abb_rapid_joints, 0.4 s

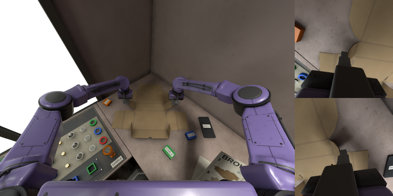R joints 93 25 54 66 -52 -69 56, 597 -192 64, 0 2 -100, -2 -100 -2, 0. L joints 84 21 69 61 -60 -78 60, 605 147 64, 0 -2 -100, -2 -100 2, 0. Torso joints 785. Base. Head 0 52. Camera 125 0 734, 62 0 -79, 0 -100 0
T_ROB_R: MoveAbsJ [92.5,24.5,54.0,66.2,-52.0,-69.1,55.7], vmax, fine, tool0;
T_ROB_R: g_MoveTo 0.0;
T_ROB_L: MoveAbsJ [84.0,21.2,68.9,60.9,-60.3,-78.2,60.0], vmax, fine, tool0;
T_ROB_L: g_MoveTo 0.0;
Set_torso [784.9];
Set_base [0.0,0.0,0.0];
Set_head [0.1,52.0];

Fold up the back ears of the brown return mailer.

T_ROB_R: MoveAbsJ [90.4,26.3,59.5,66.8,-50.0,-67.5,52.7], vmax, fine, tool0;
T_ROB_R: g_MoveTo 0.1;
T_ROB_L: MoveAbsJ [82.9,21.9,72.6,61.7,-57.9,-75.3,57.2], vmax, fine, tool0;
Set_base [-0.2,0.0,0.0];
